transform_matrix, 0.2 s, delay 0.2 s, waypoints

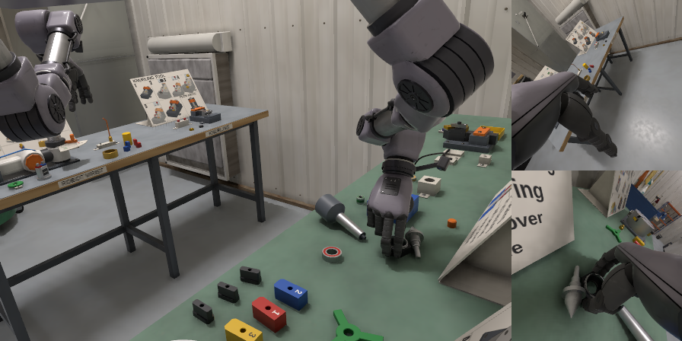R 133 -467 17, 0 0 -100, -81 59 0, 51, tips 15 11 124, 23 76 126, 5 78 125, -11 40 66, -27 37 60. L 574 244 294, 0 0 -100, -100 0 0, 96, tips 15 12 123, 26 -105 124, 5 -106 125, -16 -106 122, -40 -102 103. Base. Camera -506 -151 455, 93 -6 -36, -10 -99 -8
right matrix: -0.586 -0.810 -0.002 0.133 -0.810 0.586 0.000 -0.467 0.001 0.002 -1.000 0.017; gripper: 0.051; thumb: 0.015 0.011 0.124; index: 0.023 0.076 0.126; middle: 0.005 0.078 0.125; ring: -0.011 0.040 0.066; little: -0.027 0.037 0.060
left matrix: 0.000 -1.000 0.000 0.574 -1.000 0.000 0.000 0.244 0.000 0.000 -1.000 0.294; gripper: 0.096; thumb: 0.015 0.012 0.123; index: 0.026 -0.105 0.124; middle: 0.005 -0.106 0.125; ring: -0.016 -0.106 0.122; little: -0.040 -0.102 0.103
base: 0.000 0.000 0.000

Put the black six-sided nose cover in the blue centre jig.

right matrix: -0.586 -0.810 -0.001 0.138 -0.810 0.586 0.000 -0.467 0.001 0.001 -1.000 0.027; gripper: 0.031; thumb: 0.018 0.053 0.113; index: 0.021 0.056 0.121; middle: 0.005 0.058 0.119; ring: -0.011 0.040 0.062; little: -0.027 0.037 0.055
left matrix: 0.000 -1.000 0.001 0.574 -1.000 0.000 0.000 0.244 0.000 -0.001 -1.000 0.294
